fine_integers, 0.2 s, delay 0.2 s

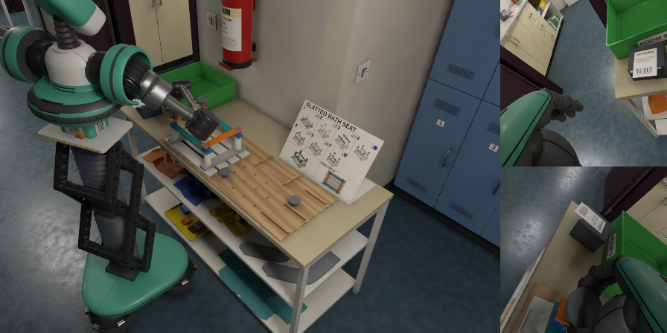R 401 -103 175, 0 0 -100, 59 81 -1, 28, tips 14 23 124, 24 67 125, 6 65 124, -9 41 57, -21 40 51. L 329 378 331, 0 0 -100, -100 -1 0, 96, tips 15 12 123, 21 -106 124, 4 -106 125, -13 -107 122, -28 -104 102. Base. Camera -978 -984 1220, 72 26 -65, 35 -94 2
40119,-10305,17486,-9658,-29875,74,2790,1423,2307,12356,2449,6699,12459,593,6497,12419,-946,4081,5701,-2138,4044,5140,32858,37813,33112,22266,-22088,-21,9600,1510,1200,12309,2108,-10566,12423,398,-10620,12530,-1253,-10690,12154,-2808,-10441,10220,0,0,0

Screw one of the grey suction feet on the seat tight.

40204,-10239,17543,-21688,-22699,65,1298,1725,4090,11960,2290,5844,12274,584,5720,12133,-1010,4340,5549,-2165,4217,5090,32883,37862,33090,22265,-22088,-18,9600,1507,1196,12310,2112,-10563,12425,395,-10616,12531,-1257,-10692,12153,-2810,-10439,10221,6,-6,-2
